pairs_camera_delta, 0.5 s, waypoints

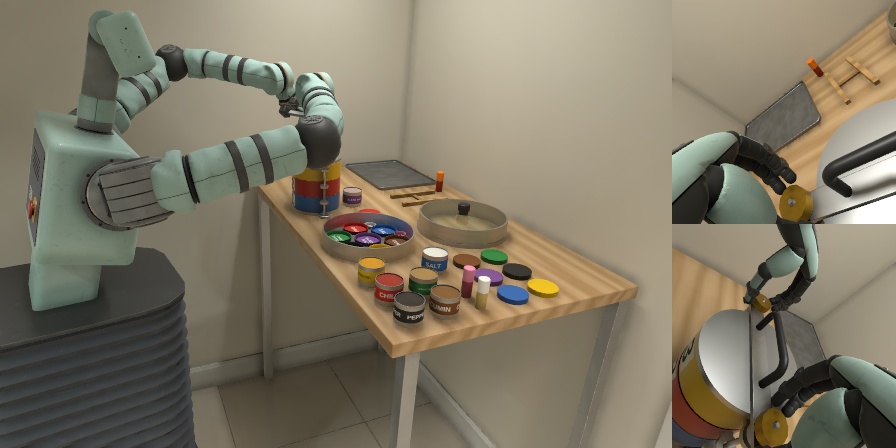R -27 -172 1289, -1 92 38, 35 -36 87, 35, tips 12 15 104, 21 63 105, 6 63 105. L -75 -232 1427, -2 93 37, -76 23 -61, 34, tips 13 -16 105, 20 -62 105, 5 -62 105. Base. Camera 503, 3 -92 -38

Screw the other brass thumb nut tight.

R: position x=+0 y=-1 z=-1 rotation rx=+0.0 ry=-0.5 rz=-0.2 grip=-14 thumb thumb_x=+1 thumb_y=+6 thumb_z=-1 index index_x=-1 index_y=-4 index_z=-1 middle middle_x=-1 middle_y=-3 middle_z=-1 | L: position x=+0 y=+1 z=-1 grip=-15 thumb thumb_x=+0 thumb_y=-7 thumb_z=-1 index index_x=+0 index_y=+3 index_z=+0 middle middle_x=+0 middle_y=+4 middle_z=-1 | base forward=+0 left=+0 turn_left=+0.0
